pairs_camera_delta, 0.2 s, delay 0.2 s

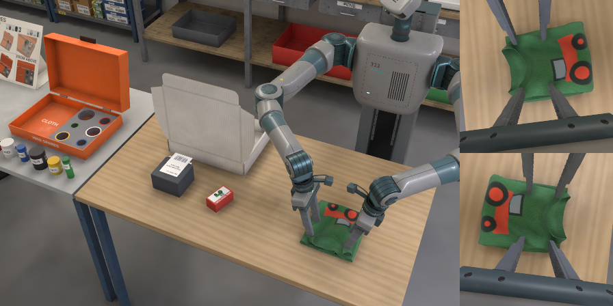R 280 242 1744, 26 80 54, -45 60 -66, 56. L 397 279 1698, -21 65 73, 45 -60 66, 56. Base. Camera 2183, -3 -75 -66

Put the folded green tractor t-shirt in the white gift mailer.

R: position x=-3 y=+9 z=-1 rotation rx=+0.3 ry=+0.0 rz=-0.2 | L: position x=-3 y=+9 z=-1 | base forward=+0 left=+0 turn_left=+0.0
